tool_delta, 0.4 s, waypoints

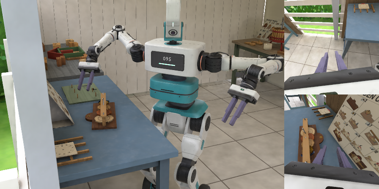R -351 659 1817, -19 71 -68, -96 0 28, 44. L 377 643 1323, -52 75 -41, -62 0 78, 30. Base. Camera 784, 0 36 93, 100 1 0

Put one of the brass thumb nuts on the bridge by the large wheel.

R433632457473500527500 L500500500500500500500 B500500500
